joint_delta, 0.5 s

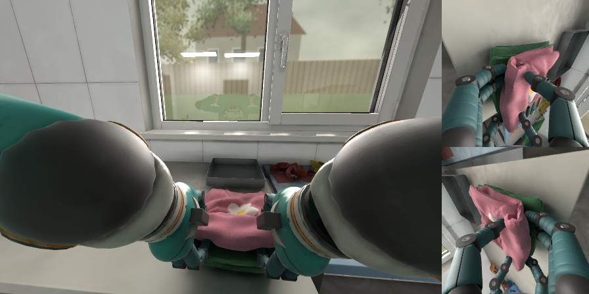R joints 69 44 -80 129 24 -86 -79, 422 -55 859, 62 13 -77, -78 1 -63, 28, tips 0 -23 146, 12 21 147, -12 22 147. L joints 75 46 -87 129 -155 82 105, 425 67 857, 63 -13 -77, 78 0 63, 27, tips 0 23 146, 12 -21 147, -12 -22 147. Torso joints 478. Base. Head 5 15. Camera 201 8 1080, 96 9 -26, 9 -100 0

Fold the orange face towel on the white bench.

R505502505500508499498518t500491500i500509500m500509500 L505504506501509499496518t500509500i500491500m500491500 B500500500 E500501
